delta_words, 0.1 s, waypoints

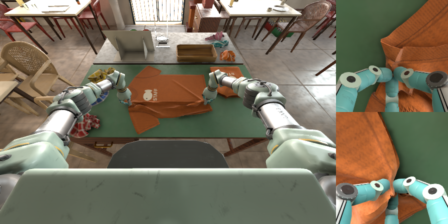R 292 688 512, 4 100 0, 50 -2 -87, 3, tips 0 -11 144, 8 4 144, -8 4 143. L -302 687 500, -5 100 -1, 26 2 97, 2, tips 0 11 144, 7 -4 143, -6 -4 143. Base. Head 0 58. Camera 1513, 0 85 53, 100 0 0

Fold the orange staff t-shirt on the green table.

R left 1 up 9 tipaway 0 open 23t500524484i470483473m530483473 L up 10 ccw 1 open 26t500510502i511494504m488494504 B500500500 E499499
